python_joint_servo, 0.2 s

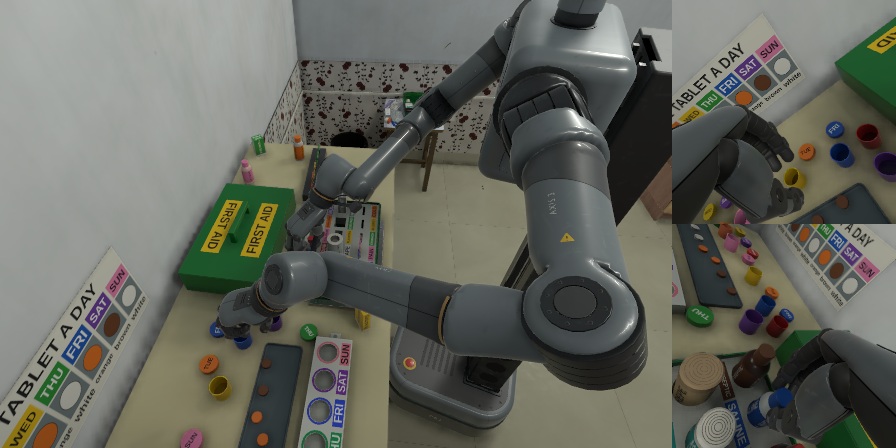R joints 40 4 -71 78 24 -50 27, 467 223 90, -2 4 -100, 57 82 2, 18, tips 17 28 124, 25 63 125, 6 62 125, -14 42 57. L joints -39 83 6 118 39 -38 57, 440 500 193, 0 0 -100, -95 -30 0, 29, tips 17 -24 124, 26 -70 125, 6 -69 125, -13 -40 66. Torso joints 789. Base. Camera 147 749 833, 28 -63 -73, -92 -39 -2
right.servo_j([0.699, 0.065, -1.234, 1.362, 0.416, -0.870, 0.472])
right.gripper.move(0.018)
right.move_thumb(0.017, 0.028, 0.124)
right.move_index(0.025, 0.063, 0.125)
right.move_middle(0.006, 0.062, 0.125)
right.move_ring(-0.014, 0.042, 0.057)
left.servo_j([-0.676, 1.450, 0.111, 2.064, 0.677, -0.668, 1.002])
left.gripper.move(0.029)
left.move_thumb(0.017, -0.024, 0.124)
left.move_index(0.026, -0.070, 0.125)
left.move_middle(0.006, -0.069, 0.125)
left.move_ring(-0.013, -0.040, 0.066)
torso.move(0.789)
base.move(0.000, 0.000, 0.000)

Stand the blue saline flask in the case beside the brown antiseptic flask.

right.gripper.move(0.025)
right.move_thumb(0.017, 0.023, 0.124)
right.move_index(0.025, 0.069, 0.125)
right.move_middle(0.006, 0.068, 0.125)
right.move_ring(-0.013, 0.042, 0.059)
left.servo_j([-0.677, 1.449, 0.113, 2.064, 0.677, -0.669, 1.001])
